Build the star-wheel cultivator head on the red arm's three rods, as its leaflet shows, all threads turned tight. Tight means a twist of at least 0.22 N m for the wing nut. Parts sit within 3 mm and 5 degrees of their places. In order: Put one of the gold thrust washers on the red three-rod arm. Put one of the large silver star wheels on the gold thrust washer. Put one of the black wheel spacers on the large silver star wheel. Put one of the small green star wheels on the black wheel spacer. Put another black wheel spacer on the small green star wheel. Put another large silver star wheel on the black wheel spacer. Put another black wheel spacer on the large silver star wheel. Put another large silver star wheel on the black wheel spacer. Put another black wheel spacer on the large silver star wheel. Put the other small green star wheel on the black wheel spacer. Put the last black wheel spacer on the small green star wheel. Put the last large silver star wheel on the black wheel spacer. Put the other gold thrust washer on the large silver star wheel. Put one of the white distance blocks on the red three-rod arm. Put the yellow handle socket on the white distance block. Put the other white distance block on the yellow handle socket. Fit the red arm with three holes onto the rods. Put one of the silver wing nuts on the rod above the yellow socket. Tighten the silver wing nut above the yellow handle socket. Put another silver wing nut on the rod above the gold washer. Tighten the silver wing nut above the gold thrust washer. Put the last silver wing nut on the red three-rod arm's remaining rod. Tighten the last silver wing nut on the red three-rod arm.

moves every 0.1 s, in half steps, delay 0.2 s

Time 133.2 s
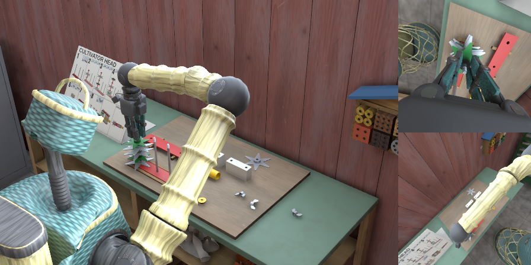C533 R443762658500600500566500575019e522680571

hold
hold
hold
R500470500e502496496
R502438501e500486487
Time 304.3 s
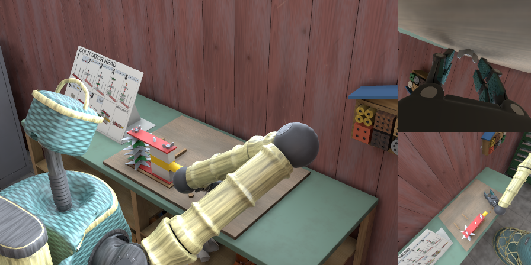C533 R540787610589534530468500595054e563695532

R500456500495518513495e454424485
R496458498495536527500e467446485
R499478497495552540491e475462491
R503496499498560546500e490484493
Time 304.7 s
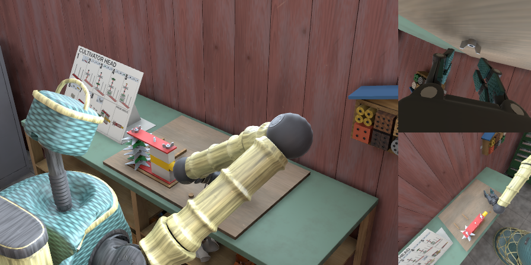C533 R540780610588544516482500598049e557684530

R498498499503562549497
R496498500508562549500e535532478
R498500499513562548496
R500502500520562544500e544542460
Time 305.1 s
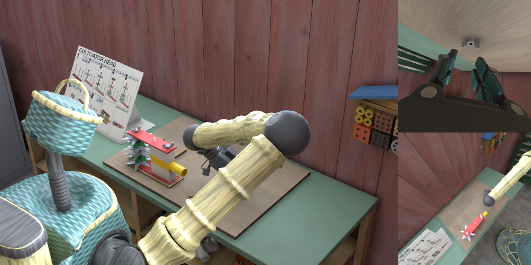C533 R540779610565573481528500596042e559685528

R497500501526562541496
R500500500530562538500e545542436
R500500500533562536496
R499500502538562531500e541542418
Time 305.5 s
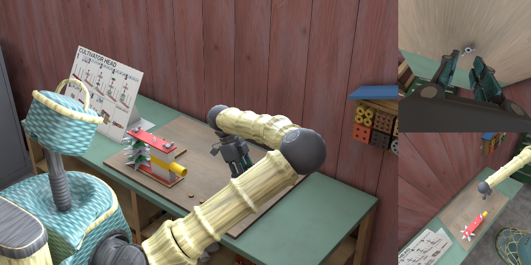C533 R540779610528593475568500573034e568694517

R498500504539558525500
R499508502532546517500
R499512502522532509500
R499510502512516504500
